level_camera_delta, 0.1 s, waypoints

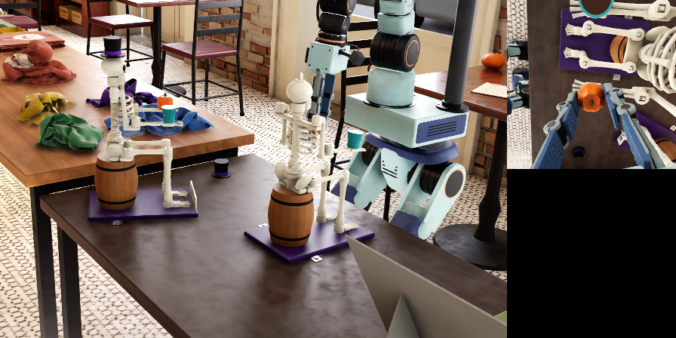R 172 480 1592, -9 99 -5, -52 -9 -85, 38. Base. Camera 741, 2 36 93, 100 -4 0

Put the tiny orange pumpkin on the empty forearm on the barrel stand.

R500501500500503500495 B500500500
